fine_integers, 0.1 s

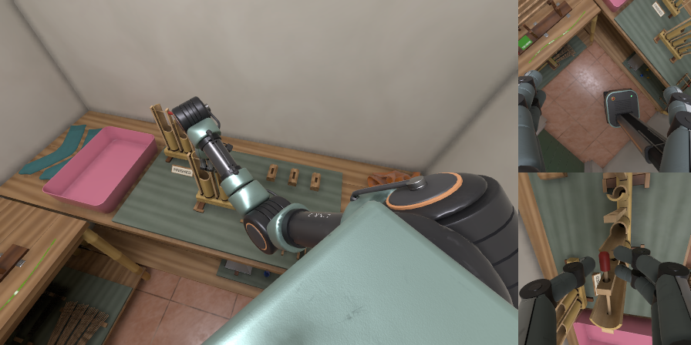R 599 -241 297, 13 -20 -97, -57 79 -24, 20, tips 0 -19 145, 12 18 146, -12 19 147. L 387 399 720, 39 -19 -90, -16 -98 14, 126, tips 0 75 145, 12 -74 147, -12 -74 147. Base. Head -38 52. Camera 113 -44 877, 49 -38 -78, -61 -79 0
59920,-24086,29684,-9393,29106,-3518,1992,0,-1888,14544,1151,1772,14645,-1152,1857,14705,38696,39911,71985,29016,-1935,6145,12610,0,7515,14544,1151,-7408,14653,-1152,-7408,14653,0,0,0,-6597,9011

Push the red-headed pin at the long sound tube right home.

59343,-24551,29600,-9489,29012,-3442,2021,0,-1897,14533,1151,1791,14635,-1151,1874,14700,38688,39904,71988,29025,-1939,6149,12610,0,7516,14544,1151,-7410,14652,-1151,-7410,14652,-19,-8,-1,-6590,9011
